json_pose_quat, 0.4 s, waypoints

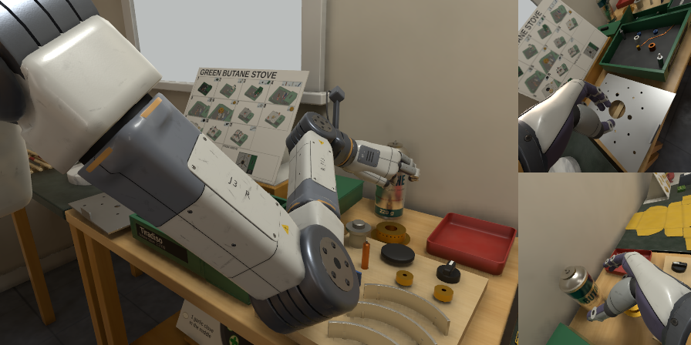R 659 -445 917, 81 -9 -58, -11 -99 0, 92, tips 15 -7 124, 24 100 125, 6 100 125, -10 40 66, -22 39 59. L 486 185 932, 0 -1 -100, -63 78 -1, 24, tips 15 -27 124, 24 -66 125, 7 -67 125, -10 -40 66, -21 -39 59. Base. Camera -119 -509 1186, 85 40 -34, 41 -91 -3
{"right": {"position": [0.659, -0.445, 0.917], "rotation": [0.025, 0.886, -0.048, 0.460], "gripper": 0.092, "thumb": [0.015, -0.007, 0.124], "index": [0.024, 0.100, 0.125], "middle": [0.006, 0.100, 0.125], "ring": [-0.010, 0.040, 0.066], "little": [-0.022, 0.039, 0.059]}, "left": {"position": [0.486, 0.185, 0.932], "rotation": [0.000, 0.332, -0.943, 0.003], "gripper": 0.024, "thumb": [0.015, -0.027, 0.124], "index": [0.024, -0.066, 0.125], "middle": [0.007, -0.067, 0.125], "ring": [-0.010, -0.040, 0.066], "little": [-0.021, -0.039, 0.059]}, "base": [0.000, 0.000, 0.000]}

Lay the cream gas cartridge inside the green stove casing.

{"right": {"position": [0.683, -0.448, 0.901], "rotation": [0.026, 0.885, -0.048, 0.463], "gripper": 0.077, "thumb": [0.015, 0.008, 0.125], "index": [0.023, 0.092, 0.126], "middle": [0.006, 0.092, 0.125], "ring": [-0.010, 0.041, 0.065], "little": [-0.021, 0.039, 0.059]}, "left": {"thumb": [0.015, -0.027, 0.125], "index": [0.024, -0.066, 0.126]}}
